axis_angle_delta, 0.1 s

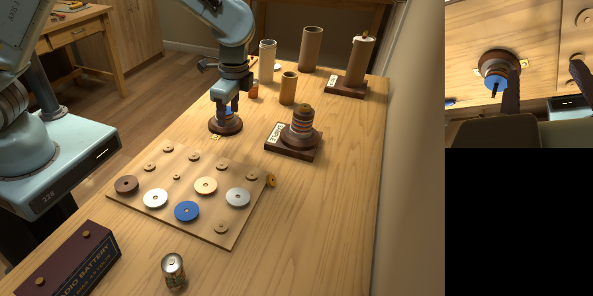R 537 272 107, 1 1 -100, -1 -100 -1, 59. Camera 785 -280 473, -35 69 -63, 90 44 -2

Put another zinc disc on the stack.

position: 2.6 -4.4 -1.1; rotation: -0.42 0.88 -0.20 0.2
